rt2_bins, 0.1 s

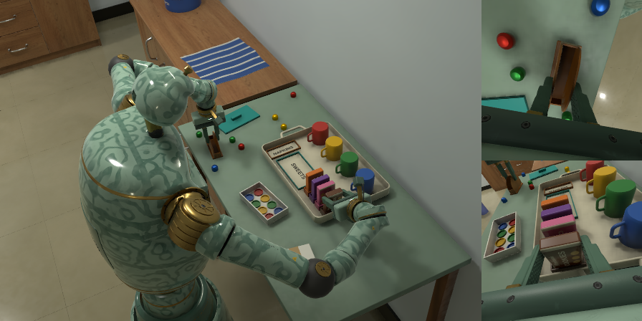R 550 -114 886, 0 91 -42, 100 -1 -2, 55. L 344 383 854, 1 0 -100, -99 14 -1, 28. Base. Camera -89 -1076 2110, 25 69 -67, 90 -42 -10

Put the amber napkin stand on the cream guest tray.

0 127 129 127 127 128 129 130 128 128 128 128 128 128 201 128 128 128
